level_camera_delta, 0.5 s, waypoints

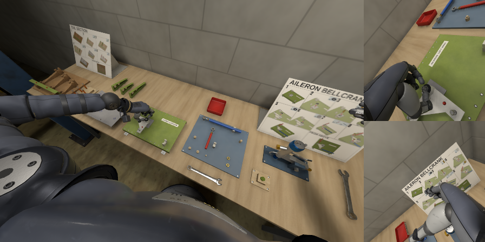R 486 254 212, -49 43 76, 87 29 40, 96, tips 15 -12 123, 21 106 124, 4 106 125, -13 107 122, -28 104 102. L -201 562 397, 0 100 0, -81 0 -59, 9, tips 18 -29 107, 18 -64 108, 7 -44 74, -10 -40 66, -22 -39 59. Base. Head 17 56. Camera 613, 0 83 56, 100 0 0

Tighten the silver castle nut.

R500500500 L499500499500433500501t500500500i500500500m500500500r500500500l500500500 B500500500
